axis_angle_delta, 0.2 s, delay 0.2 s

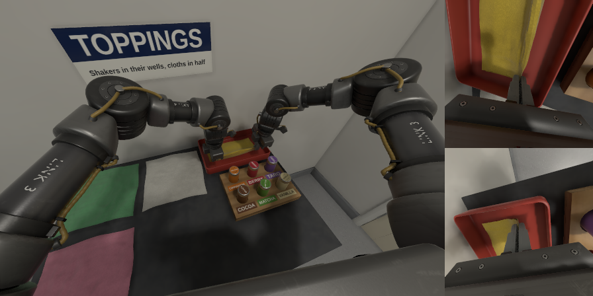R 614 -258 44, 21 4 -98, -96 -17 -21, 3. L 576 -40 44, 21 3 -98, -96 -17 -21, 3. Base. Head -9 46. Camera 130 -13 568, 69 -10 -72, -15 -99 0

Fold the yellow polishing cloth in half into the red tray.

right position: -1.2 -0.2 -1.4; rotation: -0.19 0.98 0.00 3.0; gripper: 0.4
left position: -1.1 -0.2 -1.4; rotation: -0.23 0.97 0.00 3.0; gripper: 0.0
base: 0.0 0.0 0.0
